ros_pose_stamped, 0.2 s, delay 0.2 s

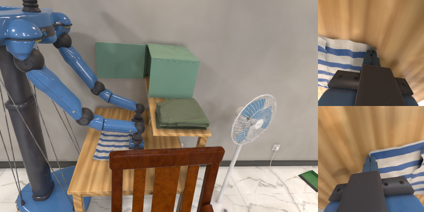R 565 -129 13, -6 0 -100, -100 1 6, 3. L 573 109 14, -6 0 -100, 100 1 -6, 6. Base. Camera 528 -1119 932, 14 87 -47, 99 -10 10
right_pose: {position: {x: 0.5646, y: -0.1294, z: 0.0135}, orientation: {x: 0.703, y: -0.711, z: -0.022, w: 0.022}}
right_gripper: {position: 0.0031}
left_pose: {position: {x: 0.5728, y: 0.1092, z: 0.0138}, orientation: {x: -0.705, y: -0.709, z: 0.022, w: 0.019}}
left_gripper: {position: 0.0064}
base: {forward: 0.0000, left: 0.0000, turn_left: 0.000}

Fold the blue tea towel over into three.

right_pose: {position: {x: 0.5586, y: -0.1299, z: 0.0111}, orientation: {x: 0.703, y: -0.710, z: -0.026, w: 0.025}}
right_gripper: {position: 0.0000}
left_pose: {position: {x: 0.5661, y: 0.1094, z: 0.0125}, orientation: {x: -0.705, y: -0.709, z: 0.024, w: 0.023}}
left_gripper: {position: 0.0074}
base: {forward: -0.0001, left: -0.0001, turn_left: 0.000}
